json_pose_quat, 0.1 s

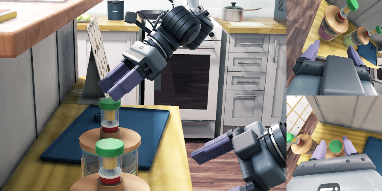R 413 40 266, 71 34 -61, 43 -90 0, 55. L 234 280 183, 79 -22 -57, 5 -91 41, 94. Base. Camera 320 908 516, 3 -96 -29, -100 -3 1
{"right": {"position": [0.413, 0.040, 0.266], "rotation": [0.098, -0.875, -0.199, -0.430], "gripper": 0.055}, "left": {"position": [0.234, 0.280, 0.183], "rotation": [0.179, 0.880, 0.115, 0.425], "gripper": 0.094}, "base": [0.000, 0.000, 0.000]}

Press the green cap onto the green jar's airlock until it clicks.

{"right": {"rotation": [0.097, -0.875, -0.199, -0.430], "gripper": 0.026}, "left": {"position": [0.234, 0.281, 0.183]}}
